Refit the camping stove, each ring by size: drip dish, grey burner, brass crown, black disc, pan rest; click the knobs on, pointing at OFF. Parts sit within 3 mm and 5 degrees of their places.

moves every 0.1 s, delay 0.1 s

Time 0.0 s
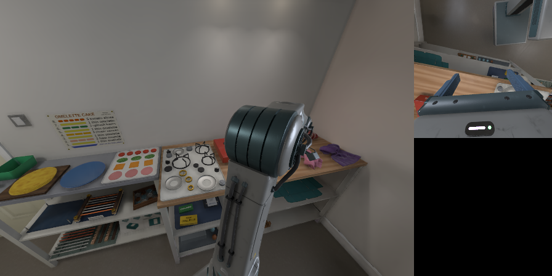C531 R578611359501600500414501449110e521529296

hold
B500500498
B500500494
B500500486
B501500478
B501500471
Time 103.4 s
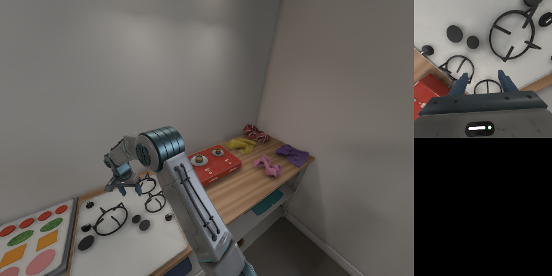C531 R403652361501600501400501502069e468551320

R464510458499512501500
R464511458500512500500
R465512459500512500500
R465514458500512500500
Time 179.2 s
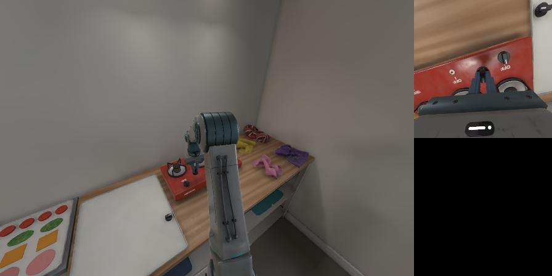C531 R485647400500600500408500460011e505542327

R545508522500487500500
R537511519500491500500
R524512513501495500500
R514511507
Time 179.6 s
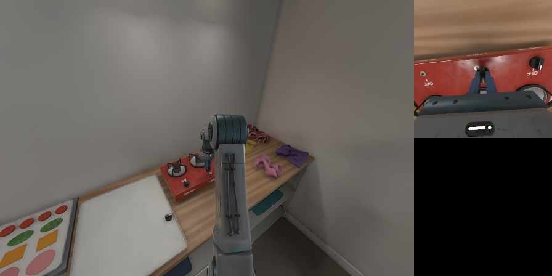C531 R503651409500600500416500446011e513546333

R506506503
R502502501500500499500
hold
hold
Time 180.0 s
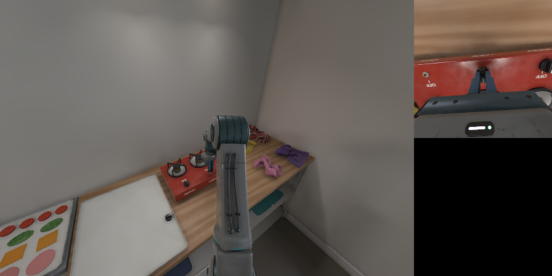C531 R505653410501600500417501445011e515548336

R499504500
R499507501
R499509500500500501500
R500507500
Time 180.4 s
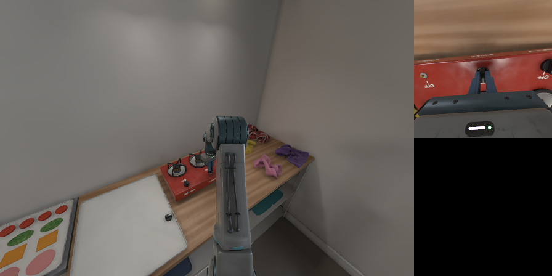C531 R505655410501600500417501445011e514548336

R500506500
R500505500
R500504500
hold
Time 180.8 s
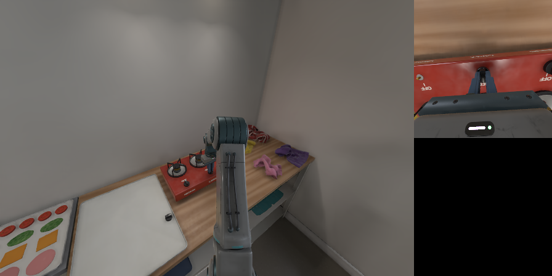C531 R505657410500600500417500445011e515549337

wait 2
R500503500
R500506500
R500510500
R500513500
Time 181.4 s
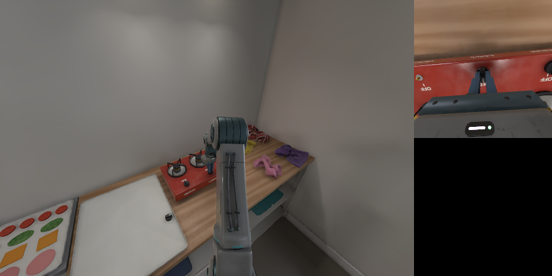C531 R505658410500600501417500445011e515550338

R500516500
R500518500
R500519500
R500520500
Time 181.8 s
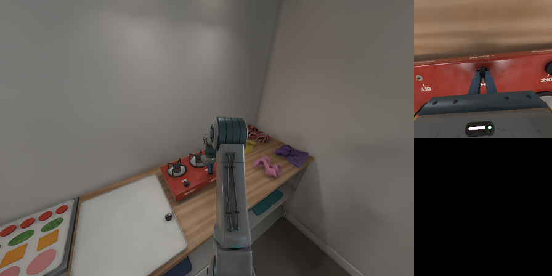C531 R505658411500600501417501445011e514550339

hold
hold
R500514500
R500508500
R500504500
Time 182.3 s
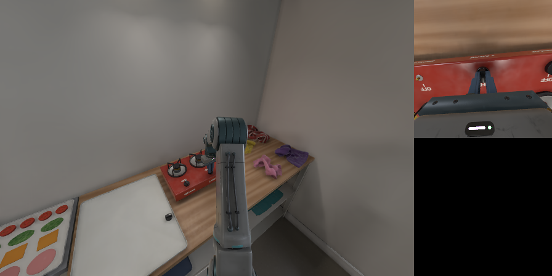C531 R505658411500600501417501445011e514550339

R500500500
R500498500
hold
R500497500
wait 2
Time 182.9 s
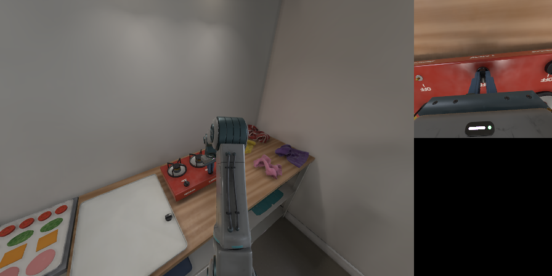C531 R505658410500600500417500445011e515550338

R500500500
hold
hold
hold
R500500500500500500513
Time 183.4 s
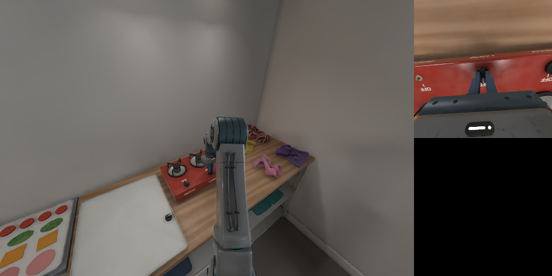C531 R505658410500600500417500445011e514550338

hold
hold
R500500499
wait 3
R499491500
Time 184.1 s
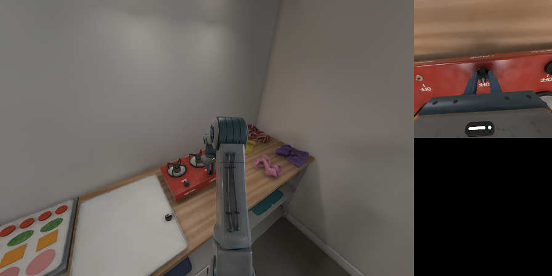C531 R505658410500600500417500445024e514550338

R498482498500501500500
R491479490500506500500
R485483482500513500500
R481489478500517500500
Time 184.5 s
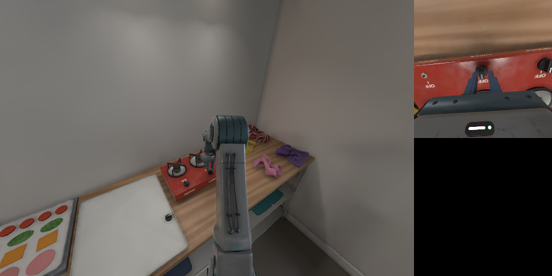C531 R503652408500600501415500448024e513547334

R480494477500518500500
R480497477500519500500
R480499477500519500504
R481500477500519500500
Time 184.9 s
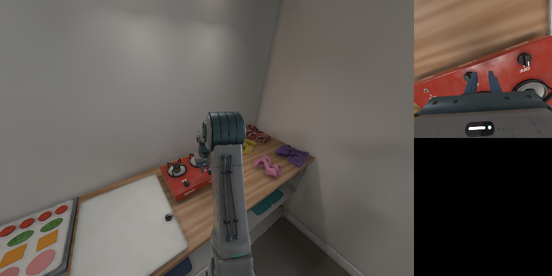C531 R495649399500600501404500472024e508541326

R480501478500519500500
R480501478500519500500
R480502477499519500500
R480502477500519500500
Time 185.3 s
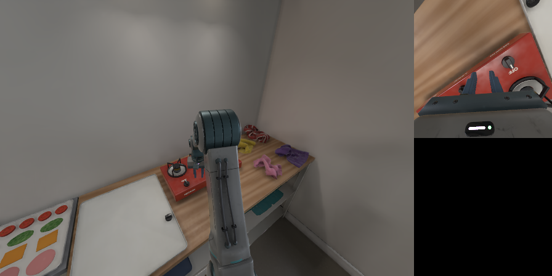C531 R487649389500600501400500499028e504538320

R481503477500519500500
R480504477500519500500
R480505477500519500500
R480505477500519500500
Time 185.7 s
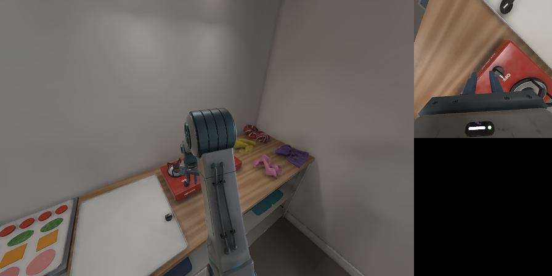C531 R478650380500600501404500527028e500536315

R481505477500519500500
R481505477499519500500
R481506478500519501500
R480507478500519501500
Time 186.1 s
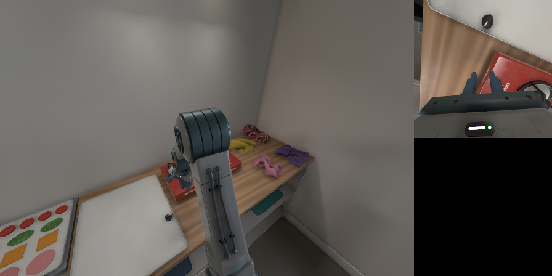C531 R469653369501600500417500555028e495534309

R481508477500519500500
R481508478500519500500
R481509478500519500500
R481510479500519500500
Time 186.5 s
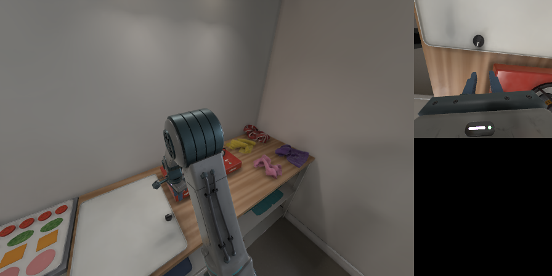C531 R462656361500600501433500574028e492534306

R482511479500519500500
R484512482500517500500
R487513484500514500500
R490513488500509501500
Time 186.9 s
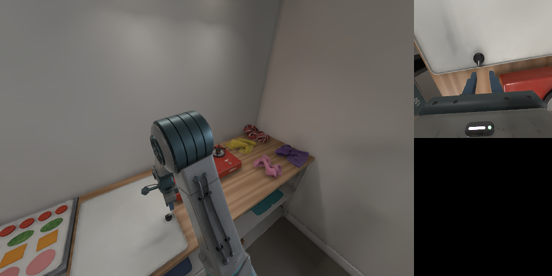C531 R454660352500600501455499589028e487535304

R493511492500505501500
R496507496
hold
hold
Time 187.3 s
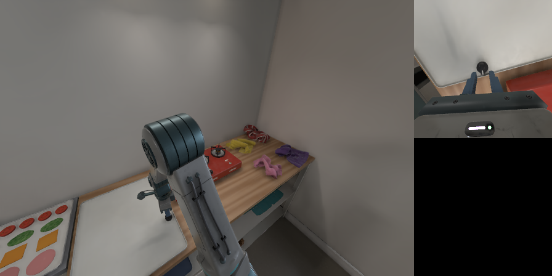C531 R451665348500600501463499593028e483536305

hold
R500508499
R500516499
R501519500
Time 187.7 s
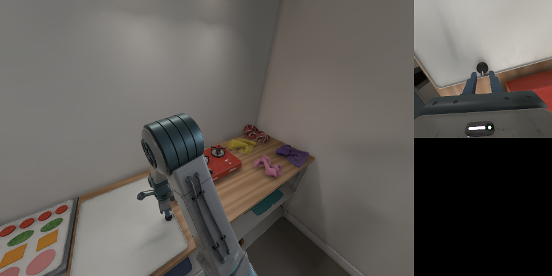C531 R451666348499600501463499593028e482537306

R501517500
R500512500
R500508500
R500503500500500500500
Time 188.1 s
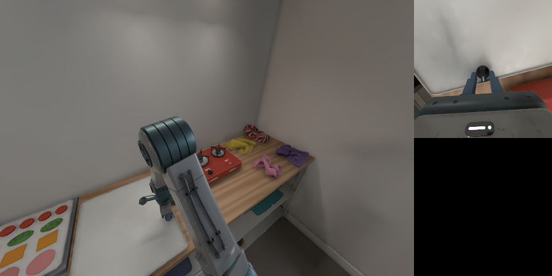C531 R451673348500600501463499593028e478540309

hold
R500500500500500500472
hold
hold
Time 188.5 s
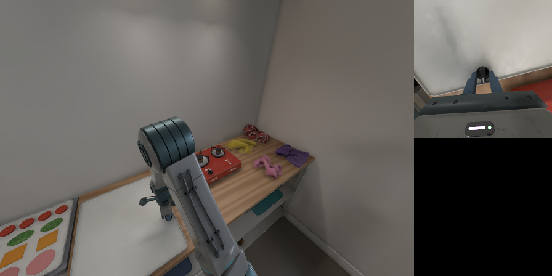C531 R451674348500600501463499593014e478540310

hold
hold
hold
R501491501
R503482503500499500500
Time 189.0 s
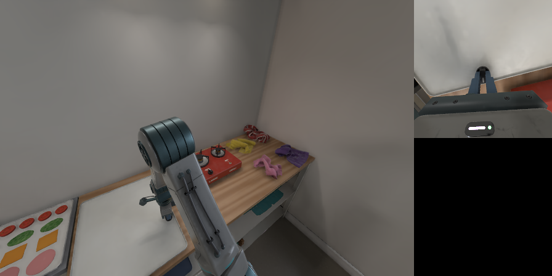C531 R451674348500600501463499593011e478540310

R512476512500494500500
R522475521500489500500
R529478528499484500500
R531481529500482500500
